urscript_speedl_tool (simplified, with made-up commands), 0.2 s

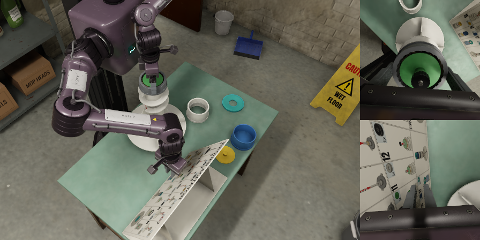R -11 1042 498, 0 100 0, -78 0 62, 15. L -88 873 807, 0 100 0, 14 0 -99, 105. Base. Camera 1915, 2 82 58, 100 -2 0

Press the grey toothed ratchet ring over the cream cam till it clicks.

right: speedl(in_tool([0.000, 0.000, 0.000, 0.00, 0.00, 0.00]), a=5)
right: rq_move(220)
left: speedl(in_tool([0.003, 0.002, 0.003, 0.00, 0.00, 0.00]), a=5)
left: rq_move(31)
set_base([0.000, 0.000, 0.00])
